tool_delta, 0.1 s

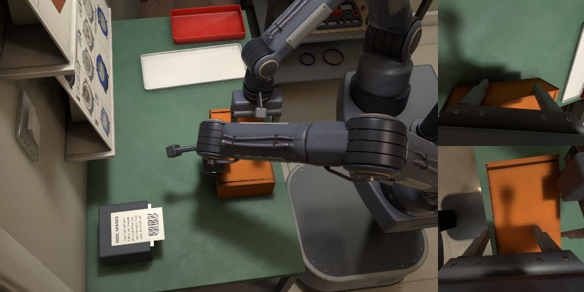R 112 951 593, 1 98 -20, -100 0 -9, 86. L 5 981 549, -4 92 39, -9 -39 92, 90. Base. Camera 1035, 2 87 50, 100 -3 0

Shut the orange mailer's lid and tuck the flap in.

R488509462501501498464 L504509455503501508494 B500500500
